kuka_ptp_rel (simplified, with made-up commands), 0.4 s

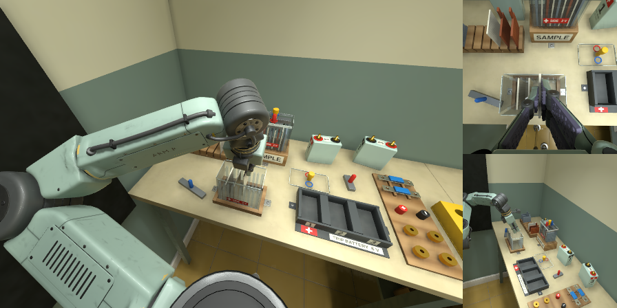R joints -65 100 53 139 -103 -93 122, 574 -59 149, 39 -13 -91, -33 -94 -1, 3. Torso joints 611. Base. Head -2 42. Camera 240 -3 497, 74 -3 -67, -3 -100 0

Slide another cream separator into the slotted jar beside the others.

PTP_REL {A1 -0.95, A2 -2.81, A3 6.09, A4 3.84, A5 5.77, A6 2.68, A7 -1.10}
GRIP(0.0)
